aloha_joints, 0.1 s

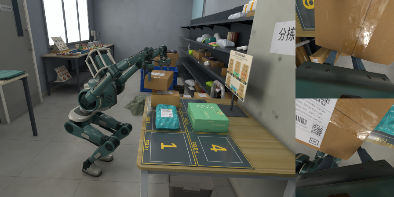R joints 139 -5 -105 43 139 -115 8, 425 15 947, -4 -3 -100, 70 -72 0, 70. L joints 138 31 -108 56 113 -112 -66, 512 285 947, 17 4 -99, -99 -2 -17, 44. Torso joints 22. Base. Camera 872 -1383 1307, -28 90 -34, 95 31 3
[2.407, 0.545, -1.882, 0.970, 1.975, -1.948, -1.146, 0.40, 2.432, -0.087, -1.841, 0.759, 2.428, -2.015, 0.137, 0.64, 0.022, 0.000, 0.000, 0.000]

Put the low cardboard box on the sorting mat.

[2.414, 0.538, -1.874, 0.982, 1.987, -1.945, -1.131, 0.40, 2.435, -0.103, -1.836, 0.747, 2.428, -2.011, 0.124, 0.59, 0.022, 0.000, -0.006, 0.000]
